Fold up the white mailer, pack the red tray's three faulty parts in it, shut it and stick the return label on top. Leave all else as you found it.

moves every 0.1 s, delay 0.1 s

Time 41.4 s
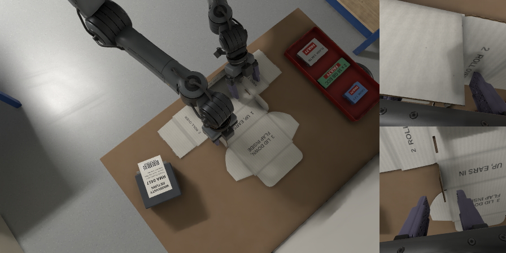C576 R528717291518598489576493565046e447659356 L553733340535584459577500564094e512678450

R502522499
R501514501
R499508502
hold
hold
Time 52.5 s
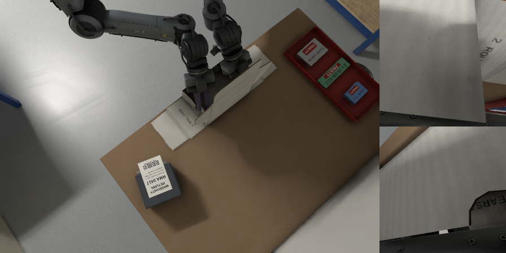C576 R513729320515574435598499521017e426675373 L551733342539580455577499564007e512678455

hold
R498500502 L496514506
R497495502502498500500
R497487501504495501500 L496515506
R494475500507491503500e485499482
R492465500510487504500
R484470493511485504500
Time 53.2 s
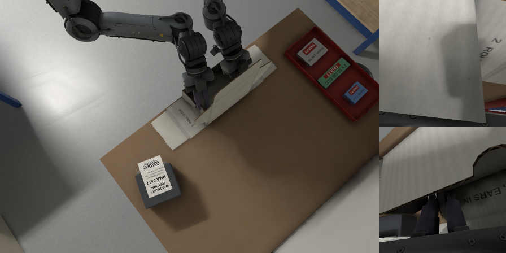C576 R512723320518578441596499529017e422675369 L551733342538580454577499563007e512678455

R476480487510485504500
R465491479508484504500
R459500473507485504500
R455508471507488505500
R455511469507491505500
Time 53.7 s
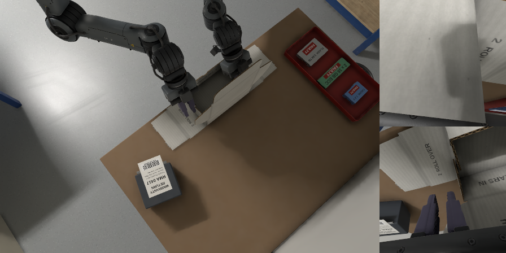C576 R498713310526589462584499555017e409679375 L551733342538580454577499563007e512678455

R456516469506495505500
R457520470506498505500
R458520471506500505500
R462518473506501505500
R471514480504501504500
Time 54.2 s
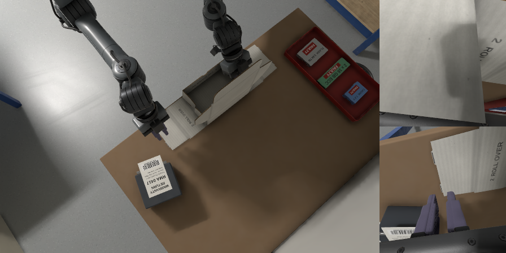C576 R476722292521595476578499562017e415679381 L551733342538580454577499563007e512678455

R481509488502500502500
R490505496501500501500
R495502500
hold
hold
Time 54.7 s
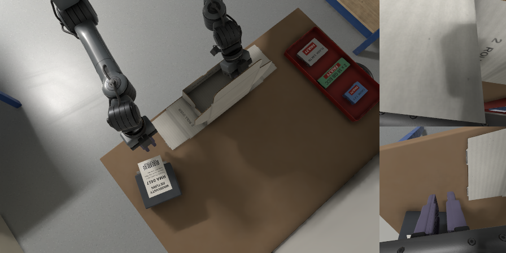C576 R467726285518596480578499562017e417678377 L551733342538580454577499563007e512678455

hold
hold
hold
R499501503
hold
R498501502
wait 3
